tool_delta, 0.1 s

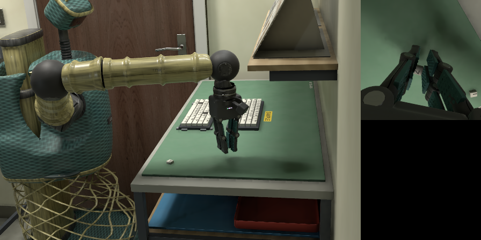R 96 541 1319, 0 100 0, -94 0 -34, 16. Base. Camera 600, -2 33 94, 100 7 0

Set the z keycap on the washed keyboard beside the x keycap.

R450489477500500507494
